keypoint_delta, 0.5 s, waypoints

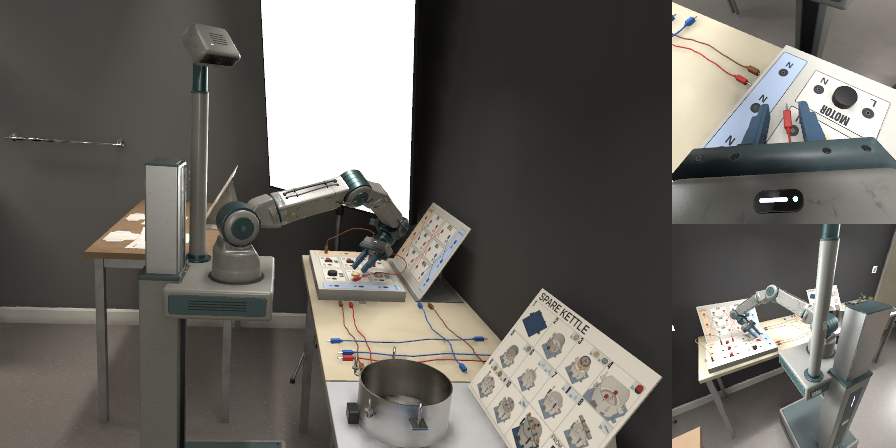R 127 594 1877, -58 61 -53, -68 -1 74, 36. Base. Camera 683, 2 23 97, 100 -7 0

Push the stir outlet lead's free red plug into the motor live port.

R498513500492501511510501492 B500500500
